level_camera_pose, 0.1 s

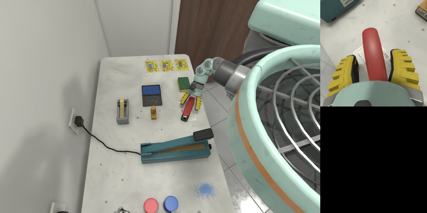R 179 745 512, -30 73 -61, -90 1 44, 58. Camera 797, 2 83 56, 100 -3 0
R545686378470573439410501544058

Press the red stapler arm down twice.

R543679374470573439410500544019
